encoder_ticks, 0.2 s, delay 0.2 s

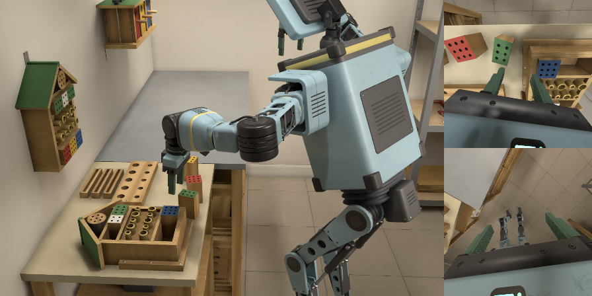R joints 130 37 -65 110 -66 116 -99, 399 -166 1175, 0 0 -100, 0 -100 0, 110. L joints 105 119 -90 123 -94 77 33, 243 577 917, 6 5 -100, -48 88 1, 55. Torso joints 421. Base. Camera -752 1320 1665, 65 -61 -45, -69 -72 -1
3524,2465,1303,3295,1300,3368,924,110,3244,3405,1026,3449,981,2920,2428,55,421,0,0,2048

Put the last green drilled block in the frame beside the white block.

3527,2465,1305,3295,1302,3369,926,110,3219,3358,1012,3510,978,2929,2487,55,419,0,0,2048
